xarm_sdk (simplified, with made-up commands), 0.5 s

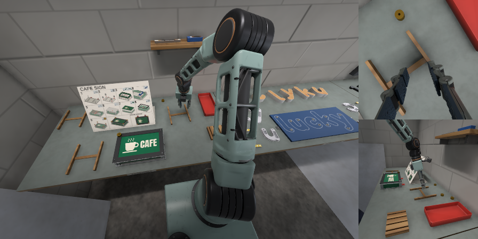R 600 -3 101, 26 -9 -96, -29 -96 1, 41. Base. Head -8 50. Camera -4 124 690, 63 -9 -77, -15 -99 0
arm.set_servo_cartesian([600.4, -3.0, 100.5, 179.4, -16.2, -16.7])
arm.set_gripper_position(255)
base.move(0.0, 0.0, 0.0)
head.move(-8.5, 50.4)

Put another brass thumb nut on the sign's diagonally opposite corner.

arm.set_servo_cartesian([669.0, -18.2, 92.2, 179.7, -21.8, 4.3])
base.move(0.0, 0.1, 0.0)
